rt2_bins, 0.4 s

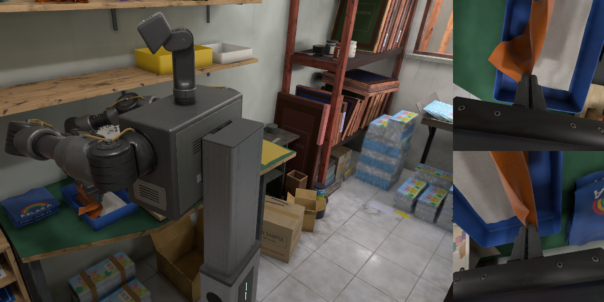R 680 -27 102, 30 -8 -95, 25 97 0, 2. L 496 21 101, 30 -8 -95, -25 -97 0, 2. Base. Camera -500 710 895, 45 -77 -46, -86 -51 2

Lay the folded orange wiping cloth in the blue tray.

0 123 105 108 132 139 128 255 123 105 108 130 139 128 255 128 128 128
